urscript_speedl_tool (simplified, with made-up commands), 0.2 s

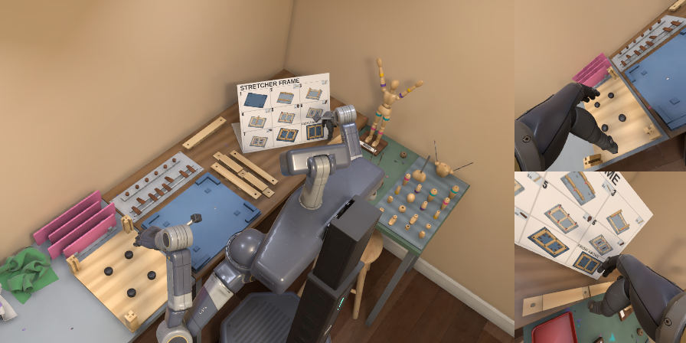R 427 1442 1488, 5 100 2, -11 -1 99, 60, tips 15 12 124, 24 87 125, 6 86 125, -10 40 66, -21 39 59. L -194 1368 829, 0 100 0, 76 0 -65, 96, tips 15 12 123, 21 -106 124, 4 -106 125, -13 -107 122, -28 -104 102. Base. Camera 1571, 7 76 65, 100 -9 0

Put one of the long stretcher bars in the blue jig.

right: speedl(in_tool([0.027, -0.032, 0.175, -0.02, 0.12, -1.45]), a=5)
right: rq_move(130)
right: set_thumb([0.000, 0.012, 0.000])
right: set_index([0.000, -0.015, -0.001])
right: set_middle([0.000, -0.009, 0.000])
right: set_ring([0.000, 0.000, 0.000])
right: set_little([0.000, 0.000, 0.000])
left: speedl(in_tool([0.000, 0.000, 0.000, 0.00, 0.00, 0.00]), a=5)
left: rq_move(0)
left: set_thumb([0.000, 0.000, 0.000])
left: set_index([0.000, 0.000, 0.000])
left: set_middle([0.000, 0.000, 0.000])
left: set_ring([0.000, 0.000, 0.000])
left: set_little([0.000, 0.000, 0.000])
set_base([0.000, 0.000, 0.00])
